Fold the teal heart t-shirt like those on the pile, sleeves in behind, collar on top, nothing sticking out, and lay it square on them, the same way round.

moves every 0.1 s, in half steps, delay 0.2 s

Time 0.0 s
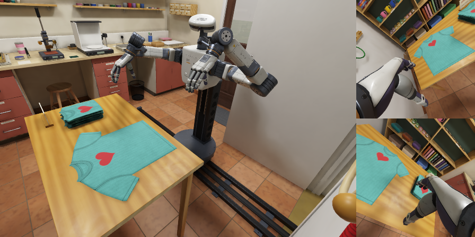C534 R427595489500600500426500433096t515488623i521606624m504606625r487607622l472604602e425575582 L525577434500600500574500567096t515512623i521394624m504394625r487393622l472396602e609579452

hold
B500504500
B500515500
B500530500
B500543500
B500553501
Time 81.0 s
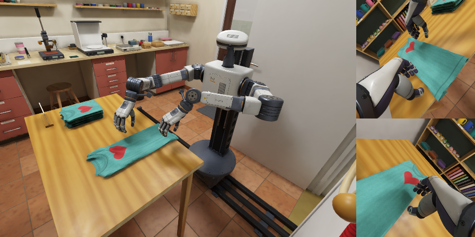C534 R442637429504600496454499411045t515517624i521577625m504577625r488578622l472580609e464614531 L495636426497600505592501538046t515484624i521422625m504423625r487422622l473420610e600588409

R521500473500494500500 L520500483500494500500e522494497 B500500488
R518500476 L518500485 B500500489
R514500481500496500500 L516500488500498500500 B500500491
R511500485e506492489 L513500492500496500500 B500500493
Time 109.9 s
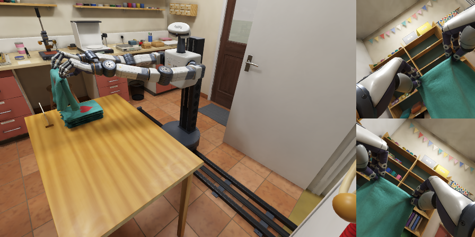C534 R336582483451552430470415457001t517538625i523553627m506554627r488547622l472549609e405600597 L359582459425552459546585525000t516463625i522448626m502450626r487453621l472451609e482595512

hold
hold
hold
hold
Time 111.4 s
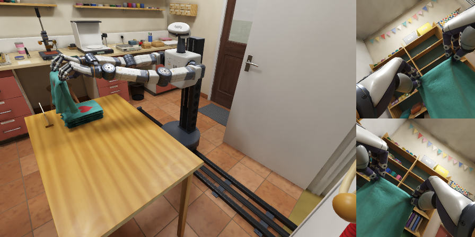C534 R335585482451551429471414459001t517538625i523553627m506554627r488547622l472549609e406601595 L358585458424550458544587524000t516463625i522448626m502450626r487453621l472451609e479598514

R495524496 L497524495
R497526497 L497524497
R497524497 L497526497
R496524499503500499500 L497526497501500498500
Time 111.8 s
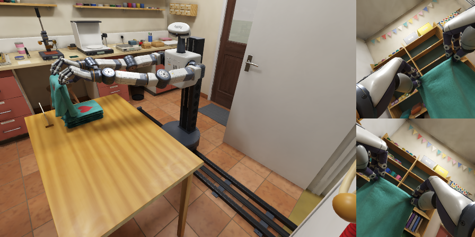C534 R334590481450549428472413460001t517538625i523553627m506554627r488547622l472549609e408603593 L357590457424549458543587524000t516463625i522448626m502450626r487453621l472451609e477602516

R498522499 L497524497
R498524499 L498522499501500498500
R498522499 L499522502501500498500
R500522500503500499500 L501520498
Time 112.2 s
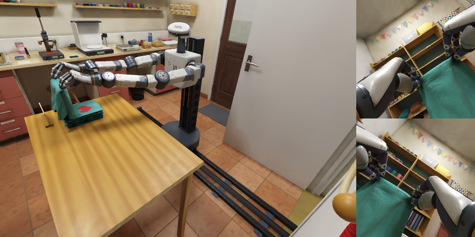C534 R334596481450550429471413459001t517538625i523553627m506554627r488547622l472549609e409604593 L356596456424549458543587524000t516463625i522448626m502450626r487453621l472451609e476604517

R501520498 L501520498501500498500
R500518500 L499518502501500498500
R500514500 L502514501
R500512500 L500512500
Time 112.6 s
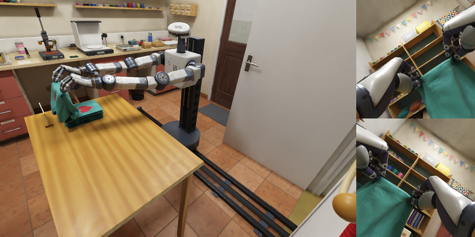C534 R333601480451551429471414458001t517538625i523553627m506554627r488547622l472549609e409606592 L356600456425551458544586524000t516463625i522448626m502450626r487453621l472451609e476607518

L500508500
R500504500501500498500
hold
hold
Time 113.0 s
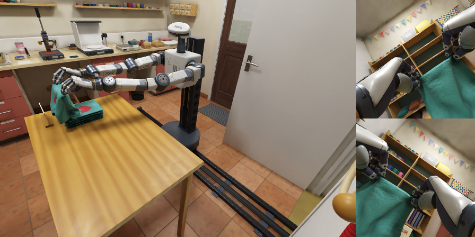C534 R333603480451551429471414458001t517538625i523553627m506554627r488547622l472549609e409608592 L356603456425551458545586525000t516463625i522448626m502450626r487453621l472451609e476609518

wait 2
L500502500
R497500501 L498502499
L498502499
hold
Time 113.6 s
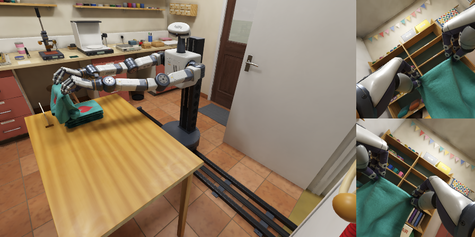C534 R333603480451552430470414458001t517538625i523553627m506554627r488547622l472549609e409607592 L356603456425551458545586525000t516463625i522448626m502450626r487453621l472451609e476609518

hold
hold
hold
hold
R506504502 L506500502
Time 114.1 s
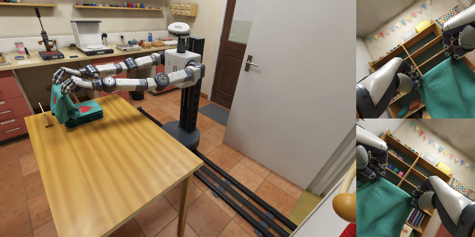C534 R333603481451552430470414458001t517538625i523553627m506554627r488547622l472549609e409607592 L356603456425551458545586525000t516463625i522448626m502450626r487453621l472451609e475609518

R508504507502500501500 L508502507501500498500
R509506511 L512506510
R512504514501500498500e478538529 L513506512503500499500e531518468
R514508515503500499500e478534529 L515506513503500499500
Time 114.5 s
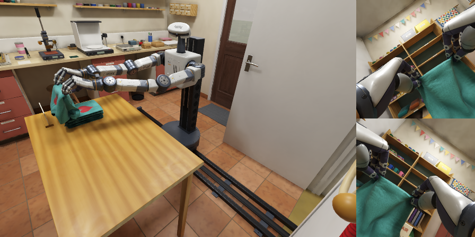C534 R334604481451552430470415457001t517538625i523553627m506554627r488547622l472549609e408611594 L357604457425552458545586525000t516463625i522448626m502450626r487453621l472451609e478611516

R516508516503500499500 L514508515501500496500
R517508514 L516512516501500496500
R516510516503500499500 L517512514501500496500
R516510516503500497500 L517510514503500497500
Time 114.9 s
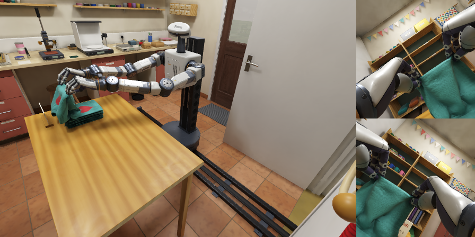C534 R338605485451554431469416456001t517538625i523553627m506554627r488547622l472549609e404619599 L360605460426554459547584526000t516463625i522448626m502450626r487453621l472451609e484614510

R516512516503498497500 L516512516503500497500
R514514515503498497500 L516512516503500497500
R515514513 L514514515501500496500
R515514513505500497500 L515514513501502496500
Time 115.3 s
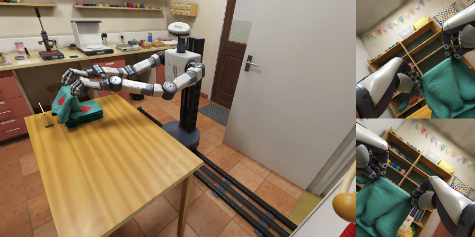C534 R341608488453556432468417454001t517538625i523553627m506554627r488547622l472549609e402625604 L364608463428556460549583528000t516463625i522448626m502450626r487453621l472451609e489618506

R515512513 L515516513501502496500
R513512511503500499500 L513512511503500497500
R512514510503500499500 L510512509
R508510509503500499500 L508510509501500496500
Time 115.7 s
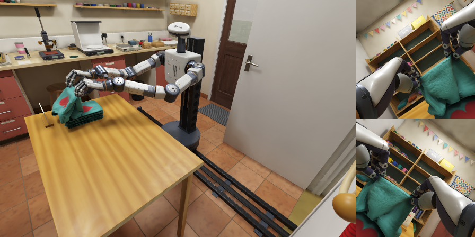C534 R344611490454558433467419452001t517538625i523553627m506554627r488547622l472549609e401629607 L367611466429558461551581528000t516463625i522448626m502450626r487453621l472451609e493620503

R506510506503500499500 L508510509
R505504504
hold
hold
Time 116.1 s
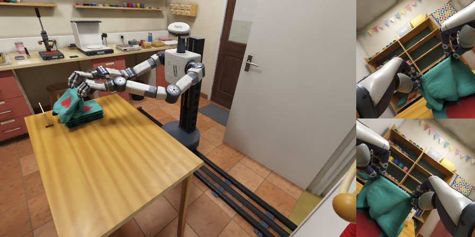C534 R346613492454560434466420451001t517538625i523553627m506554627r488547622l472549609e400632609 L369613468430560461553580529000t516463625i522448626m502450626r487453621l472451609e495622502

hold
R500500500
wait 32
R505502504501500498500 L505504504
R510506509 L510506509501500498500
R513510512503500499500 L513508511
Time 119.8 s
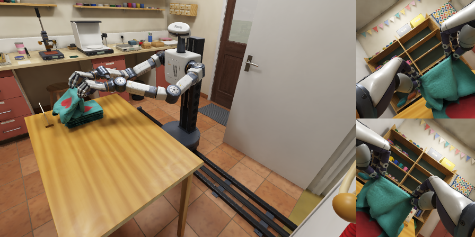C534 R346613492454560434466420451001t517538625i523553627m506554627r488547622l472549609e400632610 L369613468430560461553580529000t516463625i522448626m502450626r487453621l472451609e496622502

R514512515503500499500 L515510513503500499500
R514512515503500499500 L516514516503500497500
R516514516503500499500 L518514516e520504490
R518516516503500497500 L518516516501500496500
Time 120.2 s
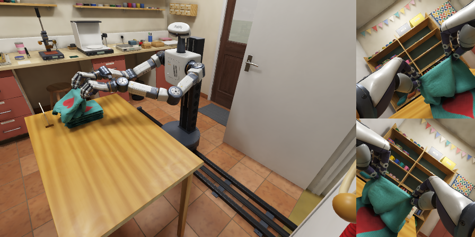C534 R349615495455562435465421449001t517538625i523553627m506554627r488547622l472549609e400635612 L372615470431561462554579530000t516463625i522448626m502450626r487453621l472451609e498624501

R518516516503500497500 L516518516501500496500
R516518516505500497500 L516518516503500497500
R516518516 L516518516504500495500
R517520514505500497500 L516520516504500495500
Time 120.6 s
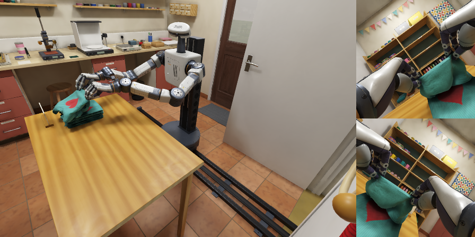C534 R353619498456564437463423448001t517538625i523553627m506554627r488547622l472549609e400639615 L375619474433563462555577531000t516463625i522448626m502450626r487453621l472451609e502625499

R516522516 L516520516
R515522513503500497500 L515522513501500496500
R513522512505500497500 L513522512502500494500
R512518510505500497500 L511518512504500495500
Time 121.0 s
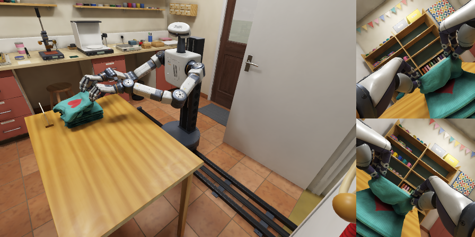C534 R357623502457566439462425446001t517538625i523553627m506554627r488547622l472549609e400643619 L379623477434566463557575532000t516463625i522448626m502450626r487453621l472451609e506628498

R512518510 L512518510503500497500
R510516509503500497500 L510516507501500496500
R506512506 L507514504
R503510503 L503508505
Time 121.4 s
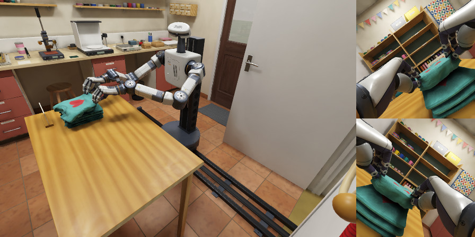C534 R359628504458569440461427444001t517538625i523553627m506554627r488547622l472549609e401646621 L382628479437569465560573534000t516463625i522448626m502450626r487453621l472451609e508630498

L501504503
hold
hold
hold
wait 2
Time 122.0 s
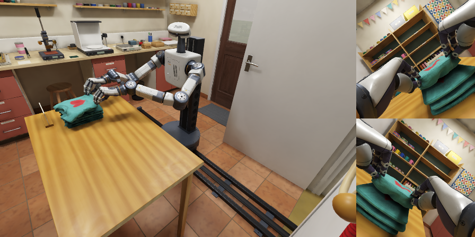C534 R360629505459569441460428443001t517538625i523553627m506554627r488547622l472549609e401647622 L382629480437569465561572534000t516463625i522448626m502450626r487453621l472451609e509631498

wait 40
R503502503 L503502503
R506506506 L506506506
R508510509 L508510507
R508512509 L508512507
R508514509 L510514507
R510514509 L510516507
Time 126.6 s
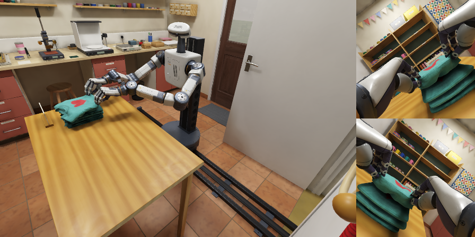C534 R361630506459569441460428443001t517538625i523553627m506554627r488547622l472549609e402648623 L383630481437569464561572534000t516463625i522448626m502450626r487453621l472451609e510632498

R510516509 L508516507
R508516507 L508518509e511508499
R506516506497500501500 L508516507499500502500e511508499
R506516506 L506516506
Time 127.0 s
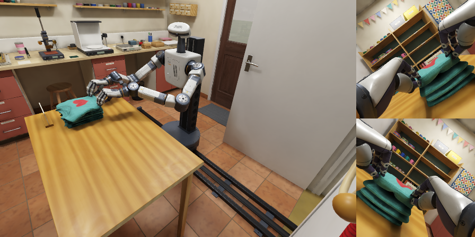C534 R363633507459569441460428443001t517538625i523553627m506554627r488547622l472549609e403651625 L385633483437569465561572534000t516463625i522448626m502450626r487453621l472451609e512635498

R504516506 L504514506
R503512503 L503512503
L502508501500500500500
hold
